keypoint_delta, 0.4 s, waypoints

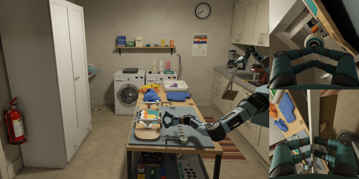R 957 327 1861, -36 90 24, 75 44 -50, 0, tips 19 -7 107, 19 5 107, -19 6 107, -19 -7 108. L 191 618 1387, -99 0 11, -7 76 -64, 3, tips 19 10 109, 19 -10 109, -19 -5 107, -19 5 107. Base. Camera 738, 0 26 96, 100 1 0

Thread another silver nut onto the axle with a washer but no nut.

R499499501t500509492i500487489m500486488r500516482 L501495520499479496500522502t500493494i500511492m500508494r500492494 B500500500
